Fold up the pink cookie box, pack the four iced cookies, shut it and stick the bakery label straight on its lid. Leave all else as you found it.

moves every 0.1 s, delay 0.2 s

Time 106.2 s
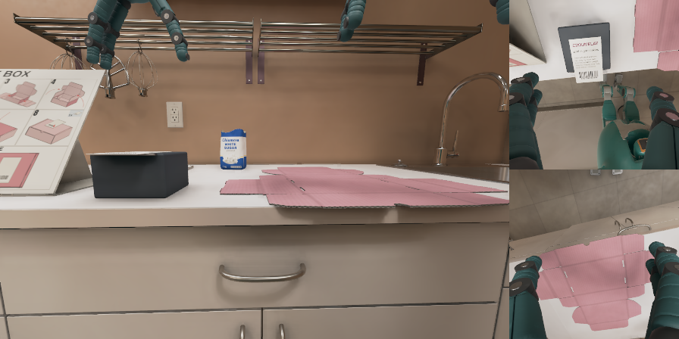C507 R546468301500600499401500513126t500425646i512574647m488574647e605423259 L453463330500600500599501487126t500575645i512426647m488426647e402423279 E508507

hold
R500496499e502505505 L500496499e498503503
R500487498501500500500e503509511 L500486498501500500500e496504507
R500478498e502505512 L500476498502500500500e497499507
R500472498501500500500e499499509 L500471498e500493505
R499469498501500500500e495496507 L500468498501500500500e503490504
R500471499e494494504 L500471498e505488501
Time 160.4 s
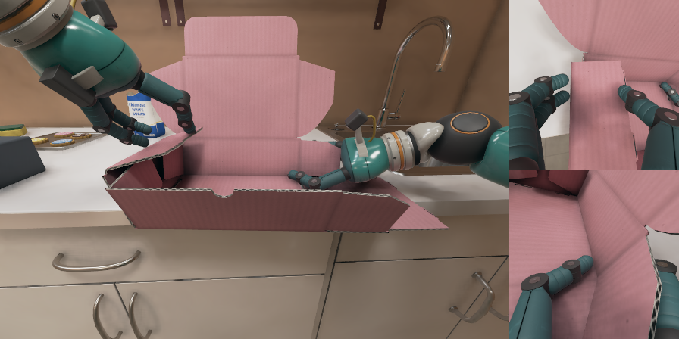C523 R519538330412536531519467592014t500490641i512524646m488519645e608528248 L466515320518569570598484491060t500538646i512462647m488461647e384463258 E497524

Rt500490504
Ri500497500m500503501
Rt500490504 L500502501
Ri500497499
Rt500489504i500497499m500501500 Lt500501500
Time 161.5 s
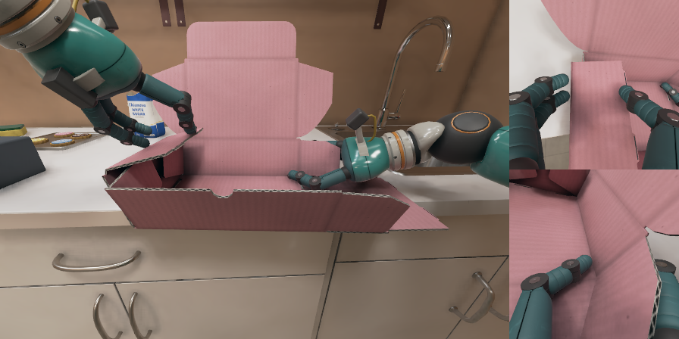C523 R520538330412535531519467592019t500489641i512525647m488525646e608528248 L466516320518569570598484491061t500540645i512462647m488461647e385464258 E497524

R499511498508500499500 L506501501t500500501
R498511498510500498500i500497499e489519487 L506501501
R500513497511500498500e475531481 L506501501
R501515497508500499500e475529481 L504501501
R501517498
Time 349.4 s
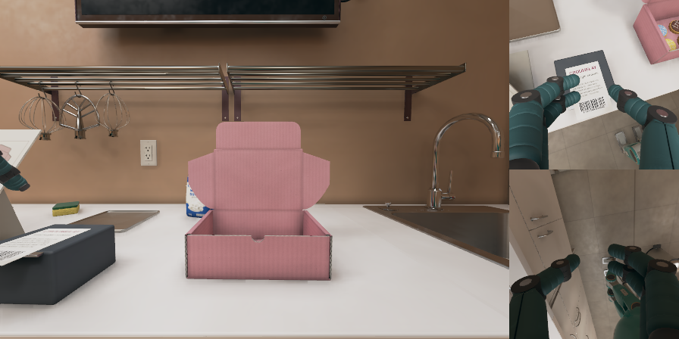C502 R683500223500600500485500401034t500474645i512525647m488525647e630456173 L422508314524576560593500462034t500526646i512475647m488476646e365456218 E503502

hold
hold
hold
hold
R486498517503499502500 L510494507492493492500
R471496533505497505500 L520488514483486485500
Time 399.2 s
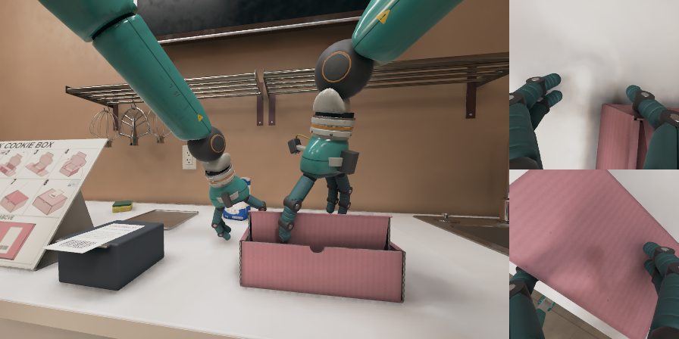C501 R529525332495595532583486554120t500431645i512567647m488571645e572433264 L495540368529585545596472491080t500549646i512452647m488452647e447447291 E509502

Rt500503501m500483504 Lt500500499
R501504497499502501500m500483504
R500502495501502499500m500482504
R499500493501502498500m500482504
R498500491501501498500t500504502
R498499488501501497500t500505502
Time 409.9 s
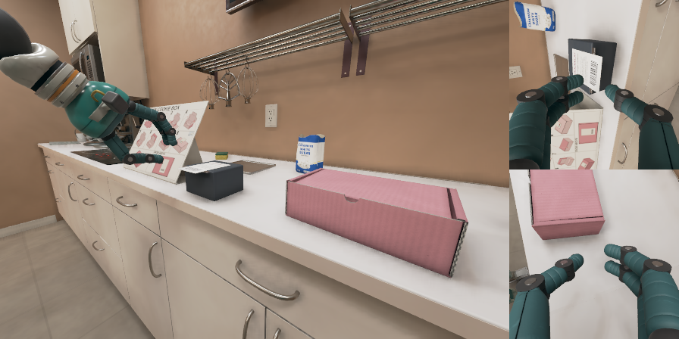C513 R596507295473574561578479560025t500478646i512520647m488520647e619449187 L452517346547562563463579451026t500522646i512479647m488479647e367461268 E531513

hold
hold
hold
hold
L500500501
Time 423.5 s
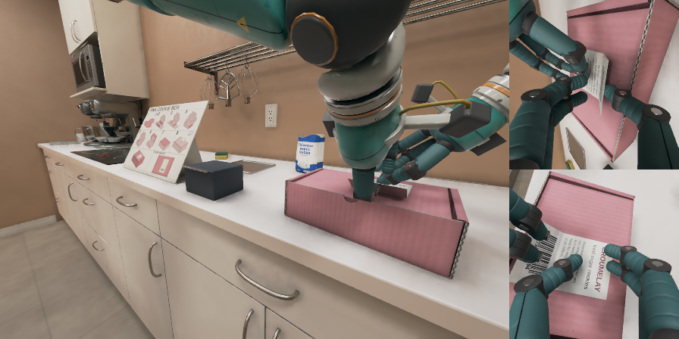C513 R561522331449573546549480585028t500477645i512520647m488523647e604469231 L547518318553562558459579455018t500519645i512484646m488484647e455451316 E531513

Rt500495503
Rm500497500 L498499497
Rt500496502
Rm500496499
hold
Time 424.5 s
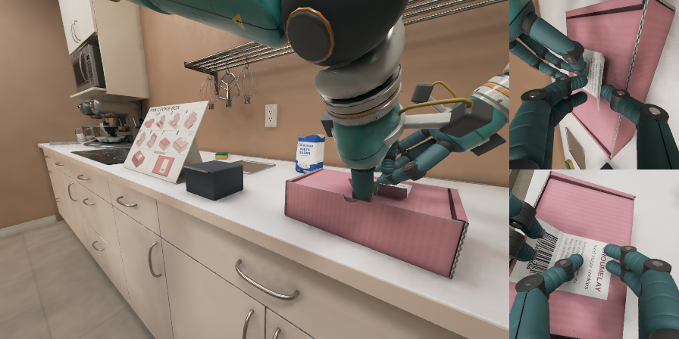C513 R561522331449573546549480585026t500478646i512520647m488522647e604469232 L546518317553562558458579455014t500515644i512484646m488484647e455451316 E531513

Rt500496502m500495499 L500501500t500502501
L499501501t500501501
L499501500t500501501
Rm500495499
Rt500497501 L500501501
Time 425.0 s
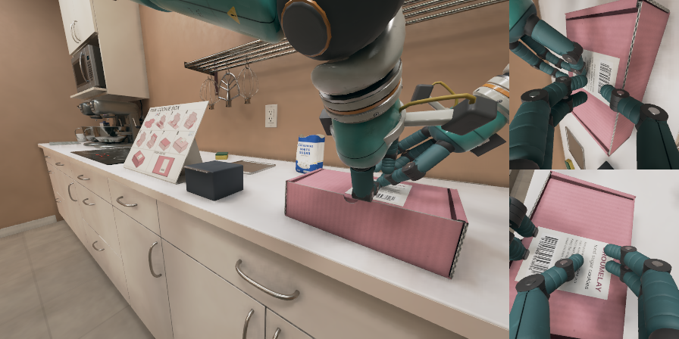C513 R561522331450573546549480585025t500478646i512520647m488521647e604469232 L545518316553562558458579454015t500517645i512484646m488484647e455451316 E531513

L500501501
hold
Rm500495499
hold
Rm500494499
hold
L501502502
L502502502
L502502502
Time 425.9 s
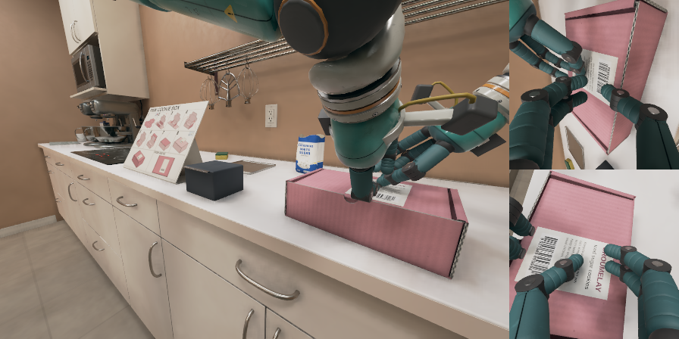C513 R561522331450573547549480585025t500478645i512520647m488521647e604469232 L545518316553562558458579454016t500517646i512484646m488484647e455451316 E531513

Rt500498502
hold
hold
L483495507499500499500t500508500i500492500m500491500
L466489513496498498500t500517500i500483500m500483500
L465488518489493495500m500484500
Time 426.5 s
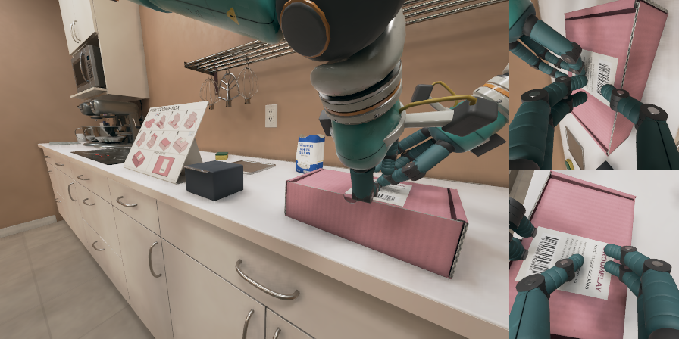C513 R561522331449573546549480585025t500479646i512520647m488520647e604469232 L542517317553562558459579454019t500519646i512483646m488483647e451451317 E531513

R501515500 L474491521482489491500
R501506500m500496499 L477492527478488489500e452498494
R500497499500501498500t500497501 L476491531477487489500
R496490495500507498500 L474490530478487489500
R490487490501513498500m500501500 L473490529478487489500
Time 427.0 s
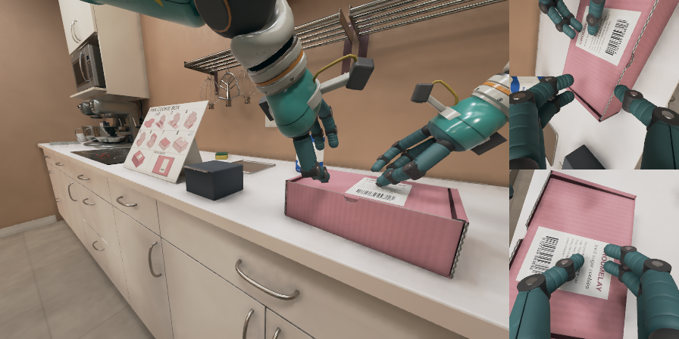C513 R561522330451574546549480585024t500478646i512520647m488517646e604468231 L526511328554570547481564426050t500534646i512467647m488467647e424448314 E531513

R487497488500517499500t500501499m500503501 L473490529478487488500
R488510488500516500500t500502499m500504501 L473492530478487488500
R493515493500509501500 L473493532478487489500
R498512498499503501500 L473493532477487489500
R500512499 L474493530478487489500
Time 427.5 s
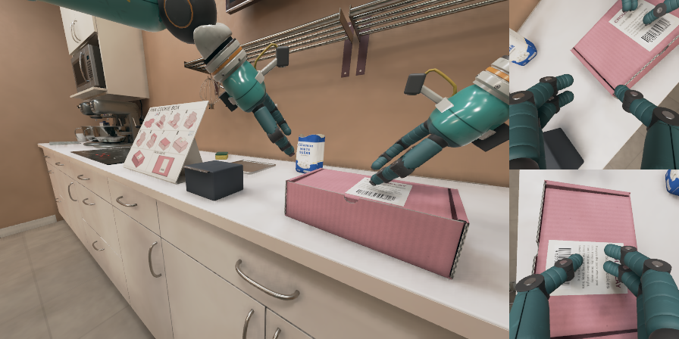C513 R556521325464574557568478570025t500478646i512520647m488520647e604454227 L511506343561573532513530406050t500534646i512467647m488467647e405450307 E531513

R500511500 L475493528479488489500
L485496518487493493500
R501509500 L495501507495497498500
R501502500e498495501
R501495500t500498501e498491500
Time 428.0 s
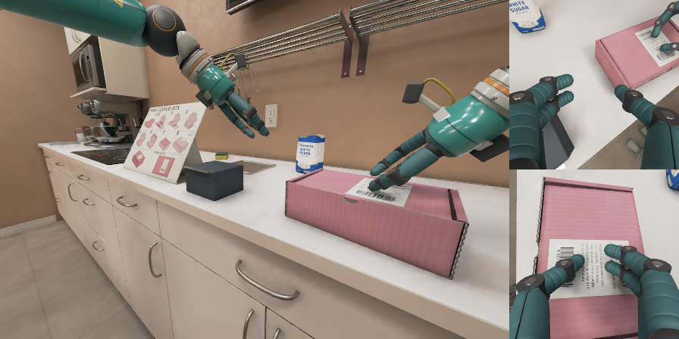C513 R556523325464573557568479570024t500480645i512520647m488521646e604455228 L502503354568570522530500405050t500534646i512467647m488467647e398453304 E531513

R497489496e498489497 Le501497500
R492487492e498487495
R491496490e498489496
R492511491500500500500e498496501 L500504500
R495514495e499500502
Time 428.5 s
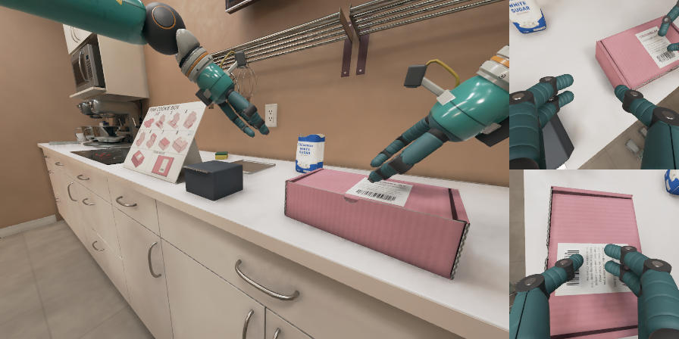C513 R554519322464574557568479570025t500478646i512520647m488521647e603449226 L502502354567571522530500405050t500534646i512467647m488467647e398452304 E531513

R498510499
R499510499
R500511499
Rt500499500
hold
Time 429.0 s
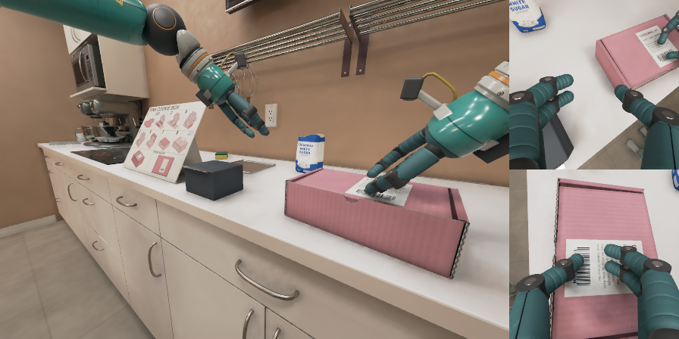C513 R552523321464573558568479570024t500480645i512520647m488521647e602449227 L502502354567571522530500405050t500534646i512467647m488467647e398452304 E531513

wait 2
Rt500498501
hold
Rt500497502
hold
L500499501
Rt500496502 L500499500
hold
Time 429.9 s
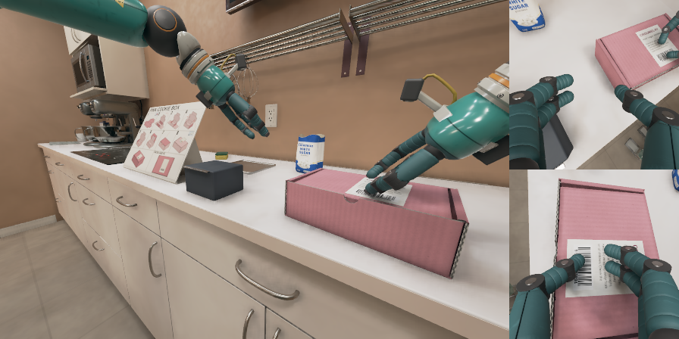C513 R552523321463573558568479570024t500480645i512520647m488521647e603449227 L502503354567571522530500405050t500534646i512467647m488467647e398452304 E531513

Rt500495502m500499500
hold
Rm500498500
R503500499t500486501i500508499m500507500
R505483495t500478501i500513500m500514500
R510471487t500477500m500513500
R517470475t500492499m500507500
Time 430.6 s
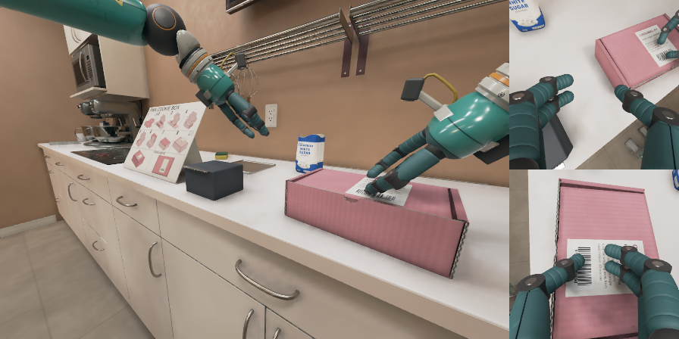C513 R553522320464574557568480570033t500474646i512524646m488524647e604448225 L502503354567571521530500405050t500534646i512467647m488467647e398452304 E531513

R521480466t500503499
R523484464t500507500e516491459
R524485465
R524485465t500503500
R524486464499500499500
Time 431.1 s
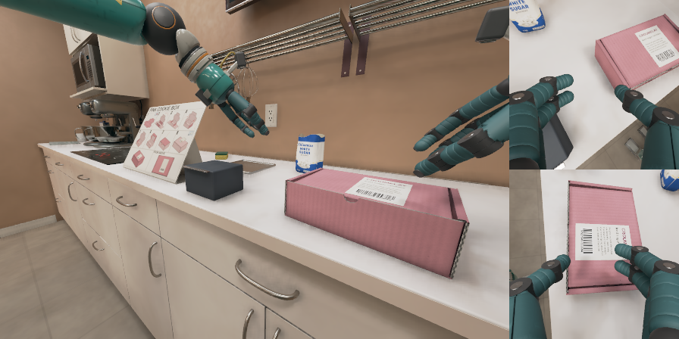C513 R562509305464574557568479570052t500464646i512533647m488533647e612442204 L502502353567571522530500405050t500534646i512467647m488467647e398452304 E531513

R523484464
R517488472
R509495486
hold
hold
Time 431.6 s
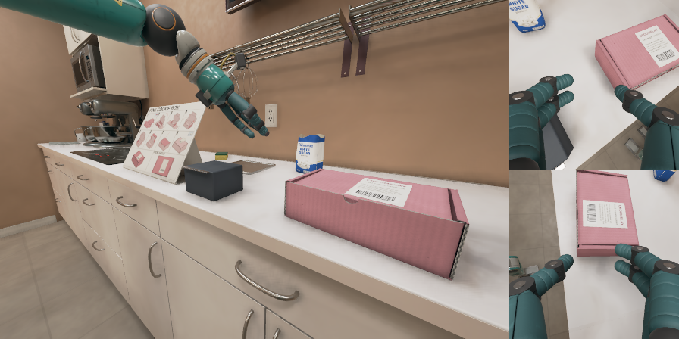C513 R573502288465574557568479570050t500466646i512533647m488533647e616443186 L502503353567571522530500405050t500534646i512467647m488467647e398452304 E531513

hold
hold
hold
R500501500
hold
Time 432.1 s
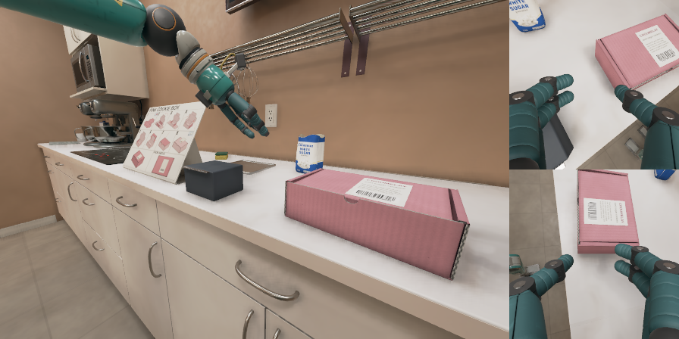C513 R573502288464574557568479570050t500466646i512533647m488533647e616443186 L502503353567571522530500405050t500534646i512467647m488467647e398452304 E531513

hold
hold
hold
hold
hold
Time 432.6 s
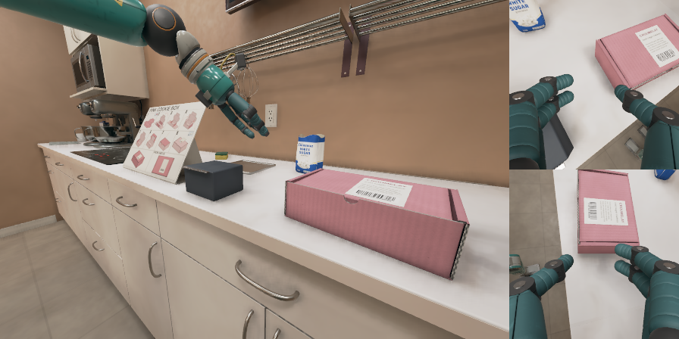C513 R573502288464574557568479570050t500466646i512533647m488533647e616443186 L502503353567571522530500405050t500534646i512467647m488467647e398452304 E531513

done
